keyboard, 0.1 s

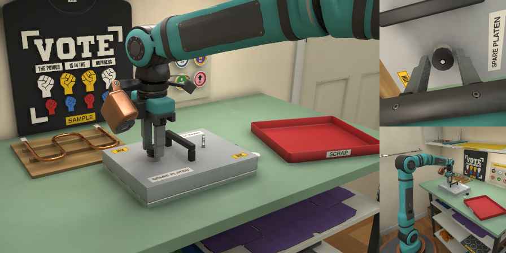R -75 357 851, 0 100 0, 57 0 -82, 41. Camera 432, 1 34 94, 100 -2 0

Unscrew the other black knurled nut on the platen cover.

> e11
